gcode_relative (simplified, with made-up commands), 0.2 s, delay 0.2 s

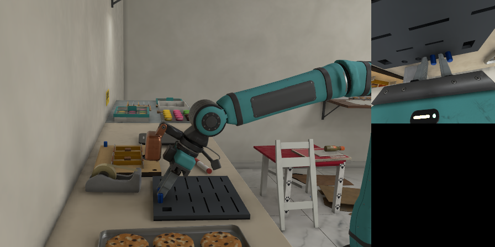R 642 -176 31, 47 -16 -87, 33 94 0, 27. Base. Camera 999 682 404, -43 -88 -20, -90 43 3

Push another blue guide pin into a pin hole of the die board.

G91 G1 X-0.1 Y0.0 Z0.7 A0.0 B0.0 C0.0 S0.4
